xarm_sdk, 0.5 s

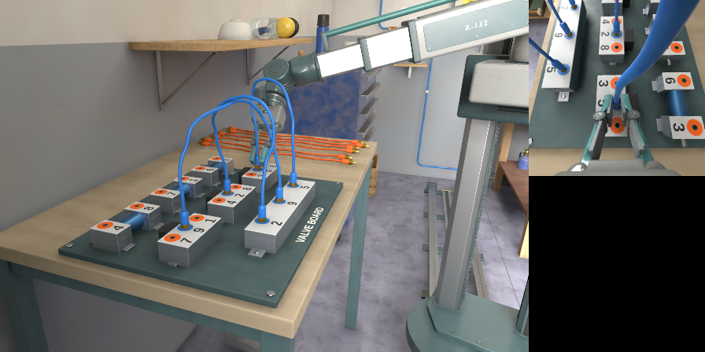R 472 -501 75, 63 18 -75, 28 -96 1, 12. Base. Camera 1192 42 355, -76 -55 -34, -59 81 0
arm.set_servo_cartesian([472.4, -500.8, 75.2, 179.5, -41.1, 16.7])
arm.set_gripper_position(106)
base.move(0.0, 0.0, 0.0)

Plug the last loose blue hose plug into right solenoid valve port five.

arm.set_servo_cartesian([473.9, -501.3, 60.1, 180.1, -40.1, 16.6])
arm.set_gripper_position(0)
base.move(-0.1, 0.0, 0.0)
